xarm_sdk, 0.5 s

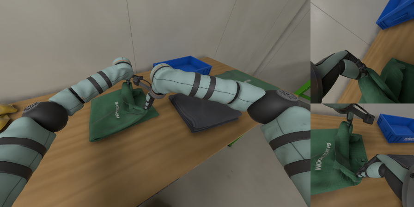R 563 45 96, -24 45 -86, 92 -19 -35, 0, tips 11 40 104, 18 38 104, 1 45 107. L 779 165 96, 23 15 -96, -96 -16 -25, 0, tips 12 -31 105, 18 -42 106, 5 -43 106. Base. Head 0 28. Camera 233 0 442, 72 0 -70, 0 -100 0
right.set_servo_cartesian([563.3, 44.8, 95.8, -157.8, -21.7, 69.9])
right.set_gripper_position(0)
right.move_thumb(10.8, 40.0, 104.3)
right.move_index(17.9, 38.1, 104.1)
right.move_middle(1.3, 45.1, 107.3)
left.set_servo_cartesian([779.2, 165.2, 96.4, -165.4, 6.3, -79.1])
left.set_gripper_position(0)
left.move_thumb(11.6, -31.1, 105.2)
left.move_index(17.9, -42.3, 105.5)
left.move_middle(4.5, -43.1, 105.6)
base.move(0.0, 0.0, 0.0)
head.move(0.1, 27.9)

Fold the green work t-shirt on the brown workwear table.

right.set_servo_cartesian([578.2, 16.5, 71.9, -149.5, -27.1, 64.6])
right.move_thumb(16.8, 70.5, 88.4)
right.move_index(14.9, 20.9, 94.1)
right.move_middle(4.9, 30.3, 99.2)
left.set_servo_cartesian([791.2, 141.6, 73.3, -161.9, 7.5, -70.9])
left.set_gripper_position(2)
left.move_thumb(16.3, -63.0, 88.6)
left.move_index(15.2, -21.0, 93.8)
left.move_middle(4.1, -31.3, 98.9)
